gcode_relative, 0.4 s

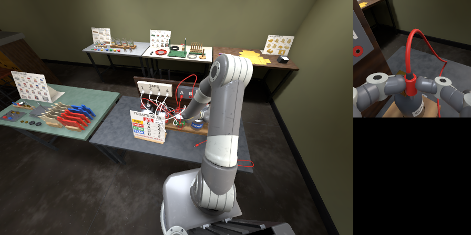R 538 -272 1059, 25 -88 -40, -96 -18 -20, 10, tips 0 -20 158, 30 95 176, 0 14 160, -30 95 176. Base. Camera 15 142 1729, 62 -12 -77, -19 -98 0

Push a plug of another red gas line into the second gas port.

G91 G1 X37.0 Y-40.4 Z2.2 A-9.0 B0.7 C4.4 S0.0
